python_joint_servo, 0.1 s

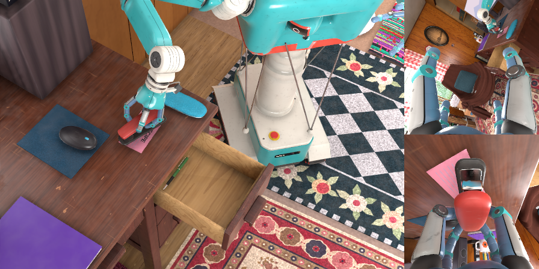R joints 67 119 -58 114 -96 76 -139, 403 -606 221, 23 -41 -88, 90 -27 36, 35, tips 0 -19 121, 17 0 122, 0 29 122, -30 0 122. L joints 57 47 3 142 -97 61 -85, 374 96 416, 35 -93 -7, -91 -32 -27, 126, tips 0 73 123, 73 0 123, 0 -73 123, -73 0 123. Torso joints 209. Camera 1154 -635 1332, -52 14 -84, 21 98 3
right.servo_j([1.169, 2.080, -1.017, 1.987, -1.672, 1.330, -2.434])
right.gripper.move(0.035)
right.move_thumb(0.000, -0.019, 0.121)
right.move_index(0.017, 0.000, 0.122)
right.move_middle(0.000, 0.029, 0.122)
right.move_ring(-0.030, 0.000, 0.122)
left.servo_j([0.989, 0.821, 0.048, 2.478, -1.694, 1.065, -1.475])
left.gripper.move(0.126)
left.move_thumb(0.000, 0.073, 0.123)
left.move_index(0.073, 0.000, 0.123)
left.move_middle(0.000, -0.073, 0.123)
left.move_ring(-0.073, 0.000, 0.123)
torso.move(0.209)

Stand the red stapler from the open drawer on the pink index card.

right.servo_j([1.136, 2.115, -1.064, 2.012, -1.686, 1.253, -2.424])
right.gripper.move(0.021)
right.move_thumb(0.000, 0.001, 0.110)
right.move_index(-0.017, 0.003, 0.095)
right.move_middle(-0.002, -0.011, 0.096)
right.move_ring(0.010, 0.003, 0.097)
left.servo_j([0.988, 0.822, 0.048, 2.478, -1.694, 1.066, -1.475])
